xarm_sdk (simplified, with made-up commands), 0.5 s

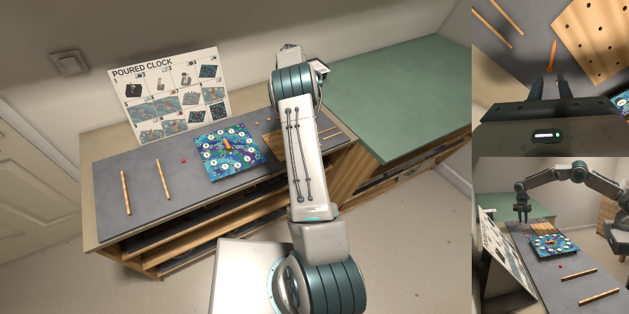R 731 15 84, -1 -1 -100, -99 13 1, 29. Base. Camera -3 155 696, 59 4 -80, 7 -100 0
arm.set_servo_cartesian([731.2, 15.3, 83.8, 179.5, -0.5, -97.6])
arm.set_gripper_position(221)
base.move(0.0, 0.0, 0.0)

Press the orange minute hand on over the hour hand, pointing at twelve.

arm.set_servo_cartesian([733.0, 13.6, 61.4, 179.7, -0.5, -98.9])
